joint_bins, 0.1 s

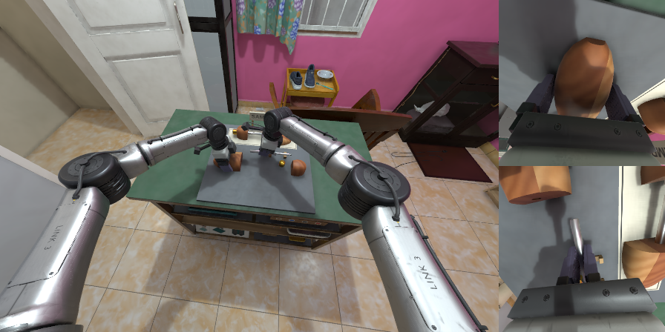R joints 84 4 -95 45 98 -74 -50, 674 2 60, 0 21 -98, 100 0 0, 11. L joints 80 28 -93 71 95 -71 -49, 633 141 31, 0 -24 -97, 100 0 0, 83. Torso joints 310. Camera 231 9 598, 56 7 -83, 12 -99 0

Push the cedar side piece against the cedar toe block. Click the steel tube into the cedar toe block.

128 133 127 143 125 130 138 0 129 129 128 131 128 128 129 117 128
